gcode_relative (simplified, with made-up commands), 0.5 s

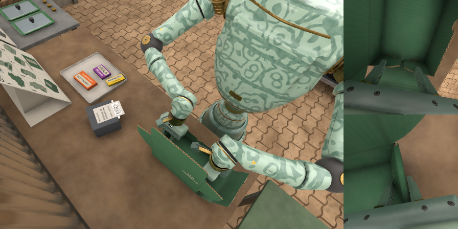R 471 -98 34, 47 3 -88, 4 -100 -1, 30. L 458 113 86, 2 1 -100, -100 0 -2, 67. Base. Camera 712 98 773, -42 -31 -85, -68 73 7

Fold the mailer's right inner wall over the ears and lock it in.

T1 G91 G1 X-0.3 Y-10.8 Z2.5 A-0.6 B0.1 C0.0 S8.4
T2 G91 G1 X0.0 Y0.0 Z0.0 A0.0 B0.0 C0.0 S67.9
